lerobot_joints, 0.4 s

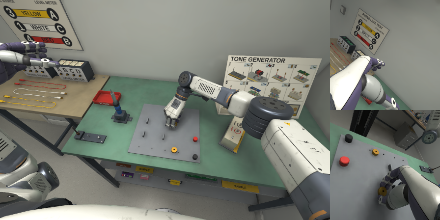R joints 73 3 -91 48 115 -88 -109, 530 24 871, 0 0 -100, -87 50 0, 20, tips 15 29 125, 24 64 125, 6 65 126, -10 40 66, -21 39 60. L joints 17 33 46 140 53 -94 77, 443 400 1247, 76 -56 -33, -61 -79 -6, 96, tips 15 12 123, 21 -106 124, 4 -106 125, -13 -107 122, -28 -104 102. Torso joints 738. Base. Camera 126 12 1446, 64 10 -76, 15 -99 0
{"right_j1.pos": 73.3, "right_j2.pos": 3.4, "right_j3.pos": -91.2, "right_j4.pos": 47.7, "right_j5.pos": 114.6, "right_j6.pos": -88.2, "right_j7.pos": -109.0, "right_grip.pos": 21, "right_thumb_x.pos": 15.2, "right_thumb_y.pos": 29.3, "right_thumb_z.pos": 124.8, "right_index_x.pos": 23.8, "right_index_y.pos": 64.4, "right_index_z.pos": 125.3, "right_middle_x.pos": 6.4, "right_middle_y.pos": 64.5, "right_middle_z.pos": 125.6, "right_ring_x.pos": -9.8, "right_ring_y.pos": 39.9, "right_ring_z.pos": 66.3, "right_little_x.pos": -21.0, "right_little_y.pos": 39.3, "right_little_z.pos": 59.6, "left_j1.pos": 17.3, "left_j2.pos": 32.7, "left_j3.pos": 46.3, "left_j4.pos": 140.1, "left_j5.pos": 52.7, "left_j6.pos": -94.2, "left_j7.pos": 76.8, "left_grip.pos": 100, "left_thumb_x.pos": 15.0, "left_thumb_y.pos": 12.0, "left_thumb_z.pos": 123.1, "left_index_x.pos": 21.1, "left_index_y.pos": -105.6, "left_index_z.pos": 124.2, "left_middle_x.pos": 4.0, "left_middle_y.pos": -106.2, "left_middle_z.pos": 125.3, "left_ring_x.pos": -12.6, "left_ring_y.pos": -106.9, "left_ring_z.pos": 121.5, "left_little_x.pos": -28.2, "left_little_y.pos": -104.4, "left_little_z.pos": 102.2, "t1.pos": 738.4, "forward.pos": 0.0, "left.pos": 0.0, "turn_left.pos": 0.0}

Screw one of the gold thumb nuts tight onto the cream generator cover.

{"right_j1.pos": 73.3, "right_j2.pos": 3.4, "right_j3.pos": -91.2, "right_j4.pos": 47.7, "right_j5.pos": 114.6, "right_j6.pos": -88.2, "right_j7.pos": -109.0, "right_grip.pos": 4, "right_thumb_x.pos": 15.6, "right_thumb_y.pos": 38.1, "right_thumb_z.pos": 122.5, "right_index_x.pos": 23.9, "right_index_y.pos": 60.4, "right_index_z.pos": 124.9, "right_middle_x.pos": 6.4, "right_middle_y.pos": 59.8, "right_middle_z.pos": 124.1, "right_ring_x.pos": -10.6, "right_ring_y.pos": 40.0, "right_ring_z.pos": 65.9, "right_little_x.pos": -21.2, "right_little_y.pos": 39.3, "right_little_z.pos": 58.9, "left_j1.pos": 17.3, "left_j2.pos": 32.7, "left_j3.pos": 46.3, "left_j4.pos": 140.1, "left_j5.pos": 52.7, "left_j6.pos": -94.2, "left_j7.pos": 76.8, "left_grip.pos": 100, "left_thumb_x.pos": 15.0, "left_thumb_y.pos": 12.0, "left_thumb_z.pos": 123.1, "left_index_x.pos": 21.1, "left_index_y.pos": -105.6, "left_index_z.pos": 124.2, "left_middle_x.pos": 4.0, "left_middle_y.pos": -106.2, "left_middle_z.pos": 125.3, "left_ring_x.pos": -12.6, "left_ring_y.pos": -106.9, "left_ring_z.pos": 121.5, "left_little_x.pos": -28.2, "left_little_y.pos": -104.4, "left_little_z.pos": 102.2, "t1.pos": 738.3, "forward.pos": 0.0, "left.pos": 0.0, "turn_left.pos": 0.0}
